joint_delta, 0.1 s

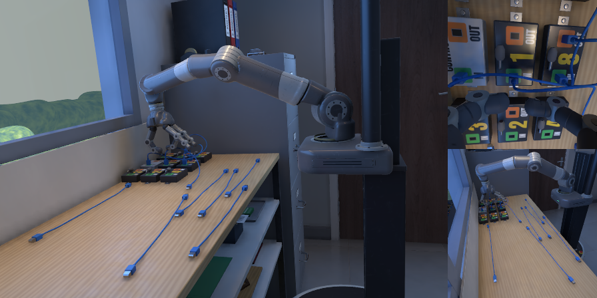R joints -18 58 -46 58 -111 -101 8, 737 -37 87, -11 2 -99, -99 -3 11, 18, tips 0 -29 157, 30 121 160, 0 13 152, -30 120 160. Torso joints 710. Base. Camera -11 1330 378, 33 -92 -19, -94 -32 -9

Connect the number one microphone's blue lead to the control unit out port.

R465453494559496505489493t500499500i500504497m500512508r500504496 B500500500
